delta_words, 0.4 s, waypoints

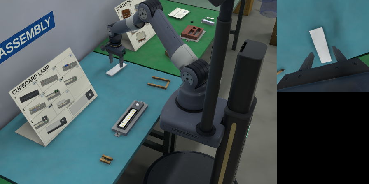R -128 1159 1703, 0 100 0, -81 0 59, 64. Base. Camera 1204, 0 63 78, 100 0 0

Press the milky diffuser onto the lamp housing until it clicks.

R near 2 tipaway 0 B500500500
